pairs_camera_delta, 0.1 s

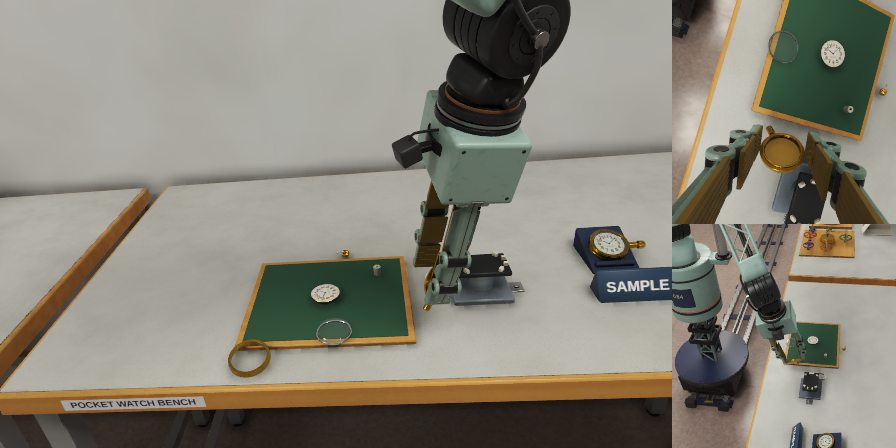R 134 64 680, -6 75 66, -11 -66 74, 58. Camera 489, -9 -87 -48

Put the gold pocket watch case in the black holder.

position x=+9 y=-11 z=+5 rotation rx=-2.9 ry=-9.6 rz=-20.8 grip=-5
